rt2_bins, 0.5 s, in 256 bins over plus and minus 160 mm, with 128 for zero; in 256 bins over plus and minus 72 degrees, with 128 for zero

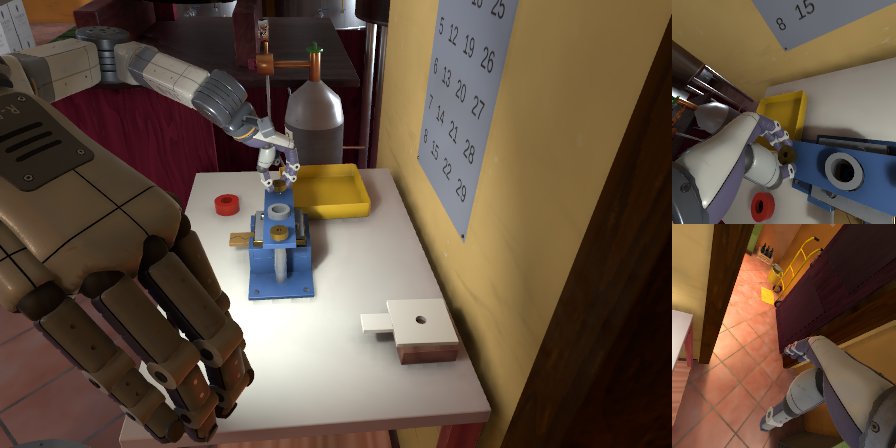R 623 -35 399, 0 0 -100, 100 0 0, 96, tips 15 -12 123, 21 106 124, 4 106 125, -13 107 122, -28 104 102. L 370 576 128, 1 0 -100, -38 -93 0, 22, tips 14 -28 124, 24 -65 125, 5 -65 125, -10 -43 56, -22 -42 51. Base. Camera 785 -161 598, -30 77 -56, 92 38 3

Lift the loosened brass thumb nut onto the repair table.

0 128 128 128 128 128 128 0 128 128 128 128 128 128 128 128 128 128 128 128 128 128 128 128 128 128 128 128 226 236 128 127 127 128 129 127 128 128 128 128 128 128 128 128 128 128 128 128
